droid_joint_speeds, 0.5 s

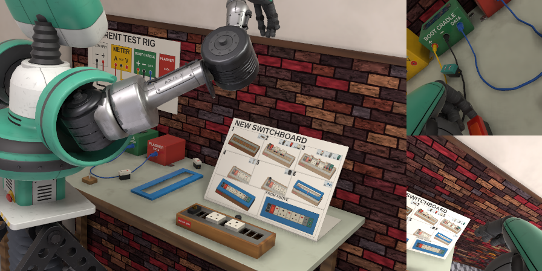R joints 123 37 -70 85 -97 105 -133, 474 -148 607, 0 0 -100, 100 0 0, 96, tips 15 -12 123, 21 106 124, 4 106 125, -13 107 122, -28 104 102. L joints -41 42 37 101 52 -44 4, 301 580 32, 1 1 -100, -93 -36 -1, 27, tips 15 -16 124, 15 -73 125, 6 -43 74, -10 -40 66, -22 -39 60. Torso joints 352. Base. Camera -392 -1102 744, 59 75 -31, 80 -60 6

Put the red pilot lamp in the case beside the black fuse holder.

[0.00, 0.00, 0.00, 0.00, 0.00, 0.00, 0.00, 0.00, 0.000, 0.000, 0.000, 0.000, 0.000, 0.000, 0.000, 0.000, 0.000, 0.000, 0.000, 0.000, 0.000, 0.000, 0.000, -0.05, 0.00, 0.08, 0.08, 0.02, -0.07, 0.02, 0.90, 0.002, -0.035, -0.008, 0.005, 0.032, -0.009, 0.000, 0.000, -0.011, 0.000, 0.000, -0.010, 0.002, -0.003, -0.007, 0.000, 0.000, 0.000, 0.000]
